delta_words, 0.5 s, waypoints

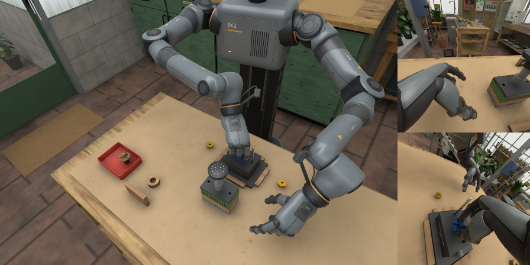R 81 628 500, 4 100 -2, 10 -2 -100, 9, tips 15 29 123, 25 64 125, 6 45 63, -13 42 57. L 118 645 300, -50 79 34, 49 -7 87, 51, tips 17 0 124, 28 -92 125, 6 -44 75, -13 -41 66. Base. Camera 1575, -6 72 69, 100 8 0

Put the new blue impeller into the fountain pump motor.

R left 1 down 2 tipaway 0 open 20t501483500i501515500m500499507r500498507 L right 0 open 1t500501500i500501500m500500499r500500500 B500500500
